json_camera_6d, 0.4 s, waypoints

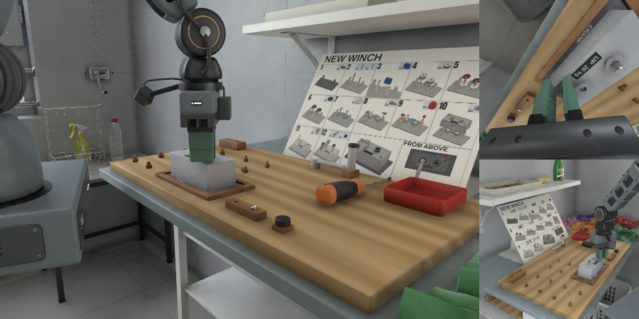R -62 -11 601, 0 97 24, 4 -24 97, 14. Camera 219, 0 -97 -24
{"arm": {"position": [-0.062, -0.011, 0.601], "rotation": [-0.999, -0.005, 0.038, 0.038, -0.236, 0.971], "gripper": 0.014}}

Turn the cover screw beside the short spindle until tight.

{"arm": {"position": [-0.057, -0.008, 0.592], "rotation": [-0.636, 0.186, -0.749, -0.772, -0.148, 0.618], "gripper": 0.014}}
